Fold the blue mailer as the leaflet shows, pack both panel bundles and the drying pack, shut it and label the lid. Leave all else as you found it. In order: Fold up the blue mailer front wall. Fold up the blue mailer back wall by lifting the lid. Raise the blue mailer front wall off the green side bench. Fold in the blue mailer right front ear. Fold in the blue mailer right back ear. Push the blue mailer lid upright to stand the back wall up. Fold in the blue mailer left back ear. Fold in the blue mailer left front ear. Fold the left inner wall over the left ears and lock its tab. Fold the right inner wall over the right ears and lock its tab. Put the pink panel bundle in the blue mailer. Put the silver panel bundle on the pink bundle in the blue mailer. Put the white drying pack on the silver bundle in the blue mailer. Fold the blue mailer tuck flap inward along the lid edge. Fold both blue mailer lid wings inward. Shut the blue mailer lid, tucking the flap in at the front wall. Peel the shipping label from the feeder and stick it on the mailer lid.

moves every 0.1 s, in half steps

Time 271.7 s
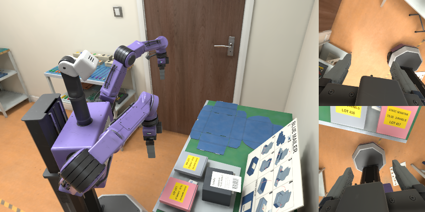C534 R480670425500600500497500400094e441616351 L494673599500600500497500400094e449608529

hold
R500494500 L500494500
R500480500e500482500 L500480500e500482500
R500462500e500464500 L500462500e500464500
R500442500e497446501 L500442500e498446499
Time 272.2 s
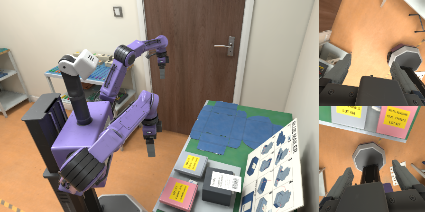C534 R481668425500600500497500400094e441614351 L494671599500600500497500400094e449606529

R498432499e497438501 L498432499e497440501
R498432499e496436503 L498430499e497438501
R500436500e497438501 L500434500e498438499
R500444500e500440500 L500442500e500440500
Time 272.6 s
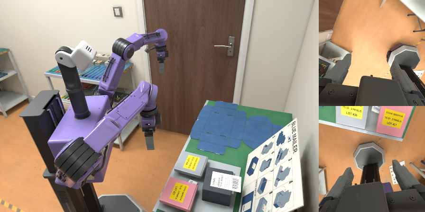C534 R480658425500600500497500400094e441605351 L494661599500600500497500400094e449597529

R500458500e505448498 L500458500e504446500
L500476500
hold
hold
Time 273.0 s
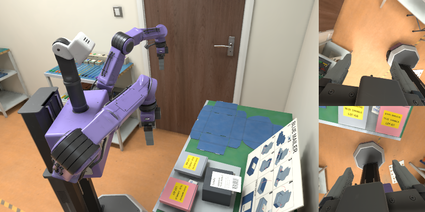C534 R480653425500600500497500400094e441599351 L494655599500600500497500400094e449591529

hold
hold
R500498500 L501498498
L505500494498500499500
L515506483495498497500
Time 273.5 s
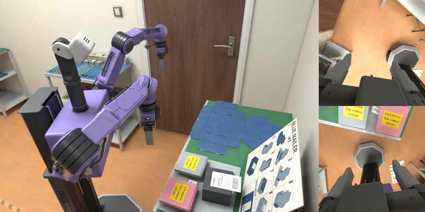C534 R480653425500600500497500400094e441599351 L495655598500600500497500400094e449591529

L528512467488494496500
L544518448483492494500e513506495
L560522425475488492500e519510494
L572526404468486493500e523512489
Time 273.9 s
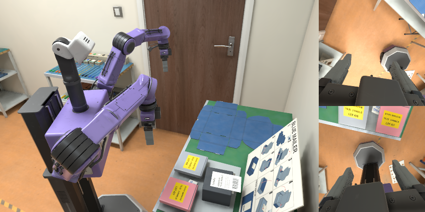C534 R480653425500600500497500400094e441599351 L501658591503600491501491400094e450591528

L584530381461484494500e525514490
L590532359453482495500e529516490
L595532339445480498500e533520487
L597530318437478500500e536522486
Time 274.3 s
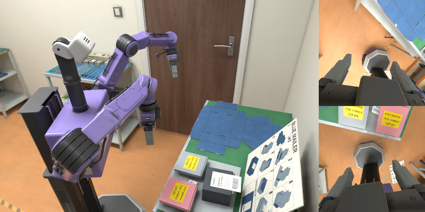C534 R480653425500600500497500400094e441599351 L514663570507595469510468406094e455593526

L598524298428476505500e538526486
L592516282422476513500e539528484
L583506269414478520500e542532483
L571496261410480529500e544534484
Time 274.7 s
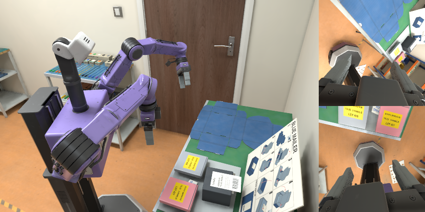C534 R480653425500600500497500400094e441599351 L528666539508577436524436426094e461597524

L546490268415484545500e538534490
L505488301434492566500e526524506
L463486345463504584500e509514527
L433482387490514593500e495506542
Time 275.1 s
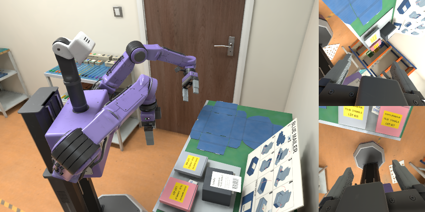C534 R481653425500600500497500400094e441599351 L529665509490552415549429450094e465601523

L418476417515520592500e486500551
L417474439527532576500e485504557
L418478457531550546500e491514563
L428482478527566518500e498526568
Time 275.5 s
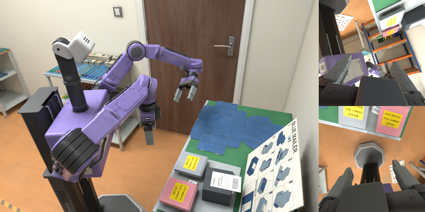C534 R480653425500600500497500400094e441599351 L517661499456551426561457434094e463602531

L445482499521574493500e500536572
L467478522520572477500e500540572
L489470541520564465500e499542571
L509462558522554455500e492540570
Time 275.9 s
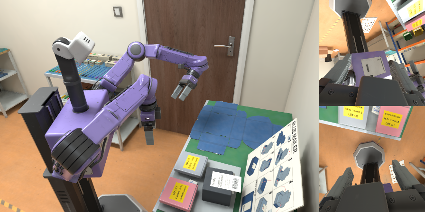C534 R481653425500600500497500400094e441599351 L511658502439563452528461412094e463607541

L526454573524542447500e489540568
L541444589525528441500e482538567
L550440598526516439500e480538564
L536460562522522446500e489538550
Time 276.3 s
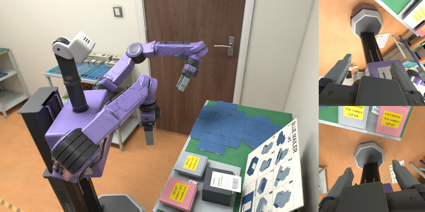C534 R481653425500600500497500400094e441599351 L517651514455584470503468405094e461613551

L510496498520538459500e505540529
L485526437518554469500e521542512
L470538403516564472500e529542501
L463536395512564472500e528542498
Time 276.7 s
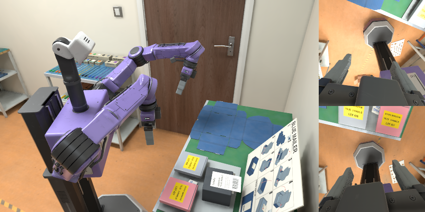C534 R481653425500600500497500400094e441599351 L516653507465593489473479406094e463619555

L460528404508560470500e525540499
L461518416504556469500e521536499
L465510427501550467500e520538501
L469504436499544466500e515532501
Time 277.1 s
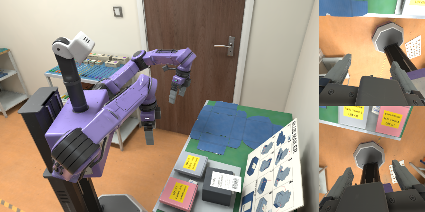C534 R480653425500600500497500400094e441599351 L510656495479598500445488417094e467625554

L474500445497536470500e512530504
L478496454498530472500e511526501
L482494464496524476500
L486494471496520480500
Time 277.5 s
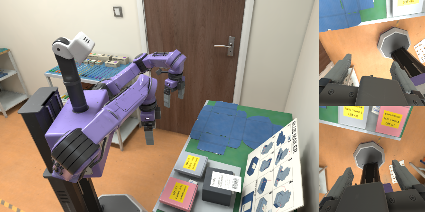C534 R480653425500600500497500400094e441599351 L507656488494600501431497427094e468629554

L490496479496514485500
L494496486498510490500
hold
hold
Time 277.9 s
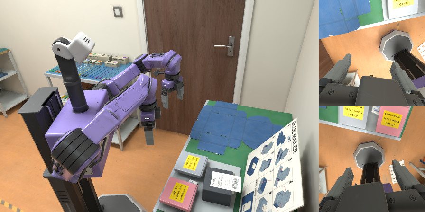C534 R480653425500600500497500400094e441599351 L506655486500600500427500431094e469630555

hold
hold
hold
B500500504
B500500512
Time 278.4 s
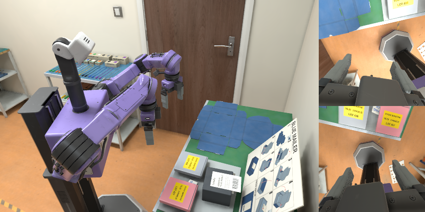C534 R481653425500600500498500400094e441599351 L506655486500600500428500431094e469630555

B500500522
B500500532
L498500504 B500500541
R501500503 B500500550
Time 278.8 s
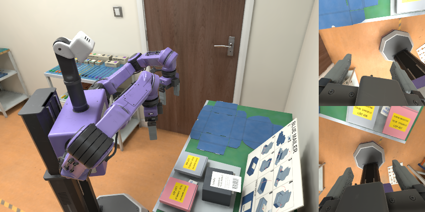C534 R483653433500600500507500400094e449599355 L502655496500600500434500425094e460630560

B500500557
L499500502 B500500564
L499500502 B500500571
B500500577
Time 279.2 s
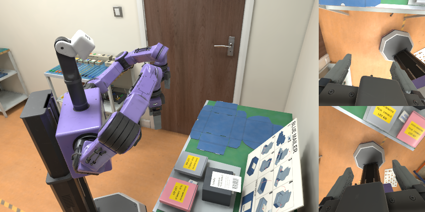C534 R485653450500600500525500403094e465599366 L492655515500600500449500414094e440630570

B500500581
B500500584
R497498501 L497500501 B500500587
B500500589
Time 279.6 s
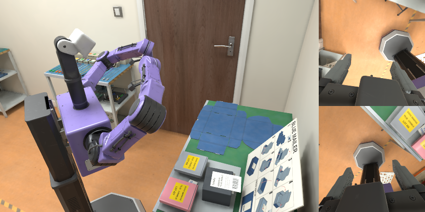C534 R482653471500600500547500412094e483599385 L474655537500600500471500404094e411630577

B500500589
B500500588
R500500500 B500500586
B500500583
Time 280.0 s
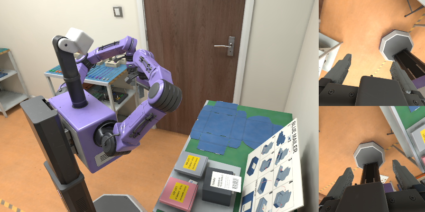C534 R474653492500600500567500426094e497598408 L450655553500600500495500400094e379630578

B500500578
B500500573
B500500568
B500500561
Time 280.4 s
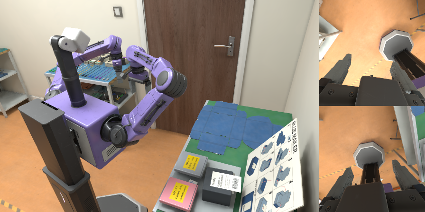C534 R465653507500600500581500441094e503599431 L429655562500600500516500401094e353630572

R501500498 L503498499 B500500553
B500500544
B500500536
L503500499 B500500526
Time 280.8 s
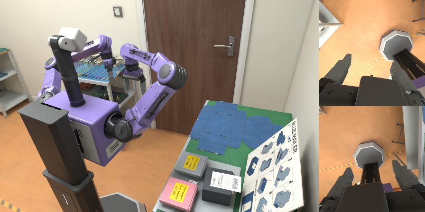C534 R457653515500600500587500451094e505599445 L415655566500600500527500404094e338630565

R501500498 B500500517
L503500499
B505500502
B514500499
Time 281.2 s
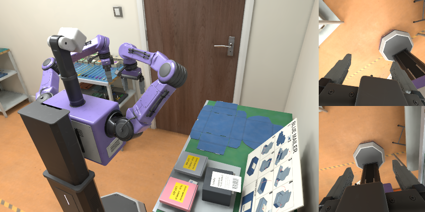C534 R456653517500600500588500453094e506599449 L413655566500600500529500404094e335630564

R504500502 B525500499
B535500499
R504502506 B545500500
B554500500
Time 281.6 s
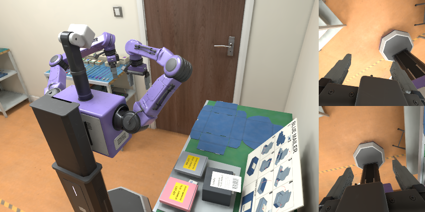C534 R464653530500600500588500453094e512599460 L421655580500600500529500404094e341630575

B561500500
B566500500
B570500500
B573500500
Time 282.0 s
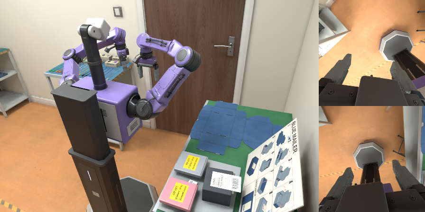C534 R477653554500600500588500453094e524599483 L433655604500600500529500404094e353630598

B574500500
B573500500
B571500500
B567500500
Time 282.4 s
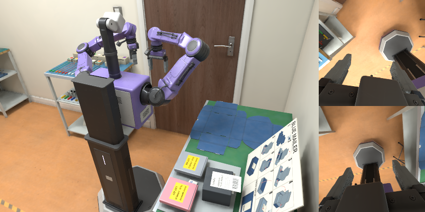C534 R490653580500600500588500453094e538599509 L447655630500600500529500404094e367630624

B562500500
B555500500
B548500500
B538500500
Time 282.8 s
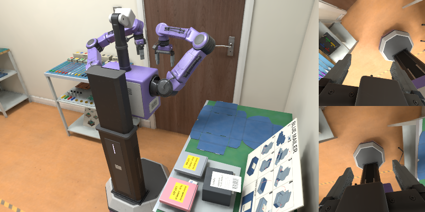C534 R501653599500600500588500453094e548599529 L458655649500600499529500404094e378630644

B528500500
B517500500
hold
B501500496
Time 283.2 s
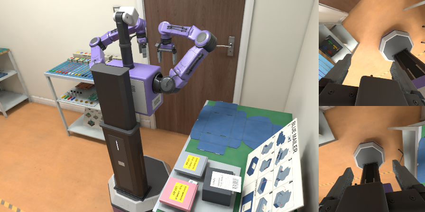C534 R503653605500600500588500453094e552599536 L460655654500600499529500404094e382630652

B499500490
B500500481
B500500473
L504502500 B500500465
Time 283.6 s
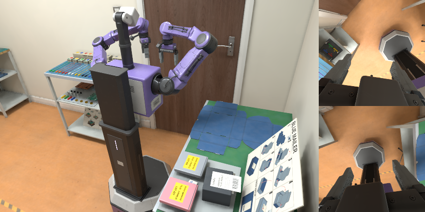C534 R507653601500600500586500448094e552599531 L467655653500600500524500403094e387630654

R501500498 L503500499 B500500459
B500500452
R502500496 B500500446
B500500439
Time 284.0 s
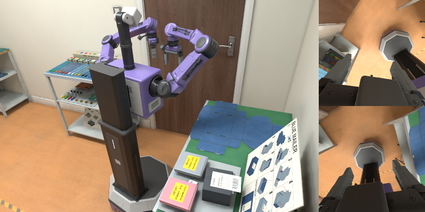C534 R515653591500600500578500437094e550599517 L482655648500600500510500401094e402630660

L503500499 B500500434
B500500428
B500500424
B500500420
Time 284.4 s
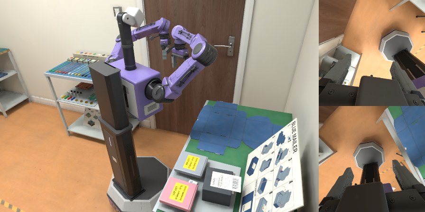C534 R524653575500600500563500422094e544599496 L504655638500600500490500401094e427630665

B500500417
B500500414
B500500411
B500500410
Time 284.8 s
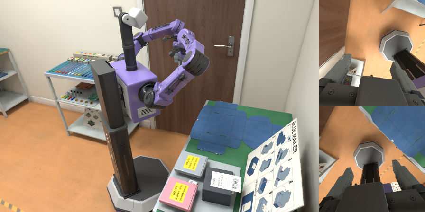C534 R530653554500600500543500410094e531599473 L526655620500600500466500406094e457630665

B500500409
B500500409
B500500408
B500500410
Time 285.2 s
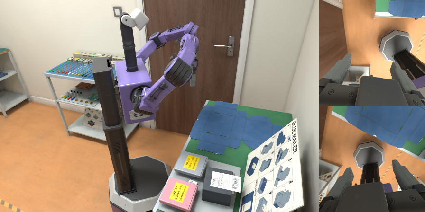C534 R531653531500600500518500402094e511599453 L543655596500600500443500418094e489630657

B500500412
B500500414
B500500417
B500500421
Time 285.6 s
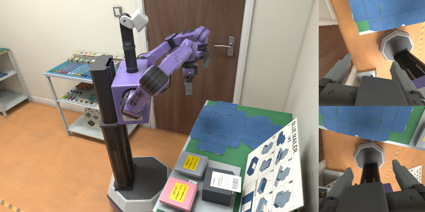C534 R527653510500600500495500400094e488599438 L554655570500600500425500433094e516630642

B500500426
B500500430
B500500436
B500500441
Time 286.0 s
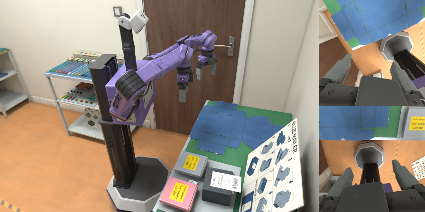C534 R519653495500600500476500403094e467599431 L558655548500600500414500449094e535630626

B500500448
L499500502 B500500454
B500500462
B500500468
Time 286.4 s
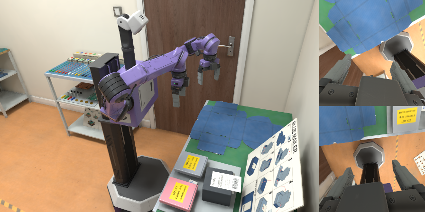C534 R513653485500600500464500407094e453599429 L558655534500600500408500460094e545630613

B500500476
R501500503 L501500503 B500500484
B500500492
hold
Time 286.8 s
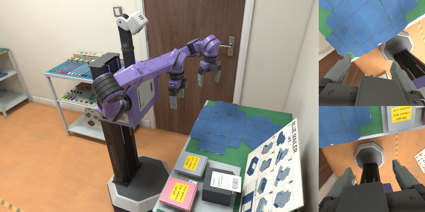C534 R511653482500600500460500408094e447599428 L558655529500600500407500464094e549630607

hold
L499500502
hold
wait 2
R535528488499500497460 L531528513499512497460
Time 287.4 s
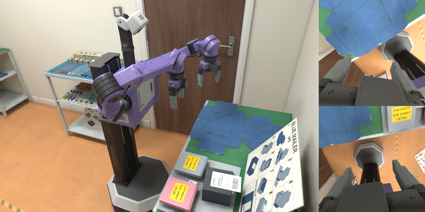C534 R511653483500600500460500408094e447599429 L557655529500600500407500464094e549630607

R571558479497500496460 L564554525500526496460
R603584468498500495460e575532497 L591580536501536494460
R621596464496500494460e586540498 L607592542499542493460
R624600461497500492460e589548497 L608596542499542493460
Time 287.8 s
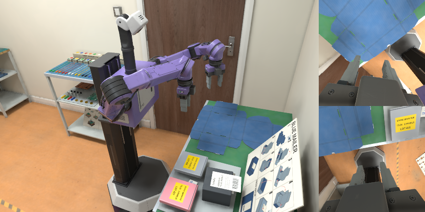C534 R523662479502600499460500408024e456602428 L568664534502600500403502478054e550639610

R622600460497500492476e589550501 L608596544500542491460
R621600462495500491500e588552508 L606594543500542491460e499586520
R622602460495500491500e586556511 L608596544501544489463
R624602461495500491500e586562516 L610596543500544491500
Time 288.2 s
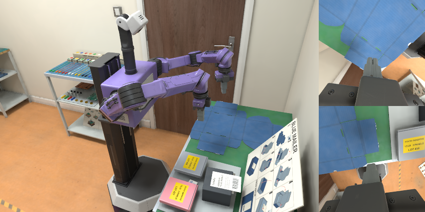C534 R541677473505600497460500408000e469609429 L584678540506600498400506500000e551653613

R624602461495502491500e582566518 L610596543500544491500e492570507
R624602461498502490500e582572523 L608596542500544491500e490560506
R624602461496500489500e580576528 L607594542500544491500
R624600461e579582535 L608596542499544488500e496544500
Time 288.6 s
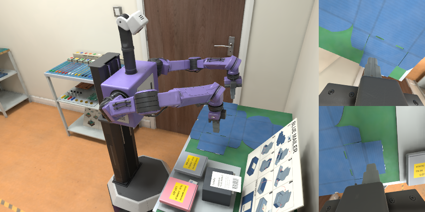C534 R559692468509600496459500409000e482619433 L600693546509600497403509522000e550662614

R617596462495500491500e574584541 L603590540498542490500e496534496
R588572472 L578568532500532491500
R553544484
hold
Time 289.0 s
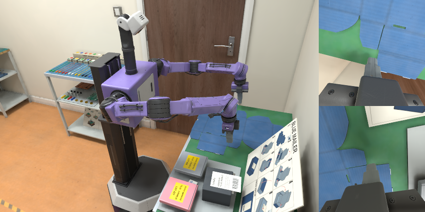C534 R574704463511599494459500409000e491630438 L613705551511599495409513539000e549667613

hold
hold
hold
hold
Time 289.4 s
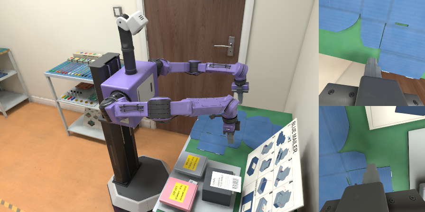C534 R575705463512599494459500409000e492631438 L614705552513599495410514541000e549667613

hold
L501498498
hold
hold
hold
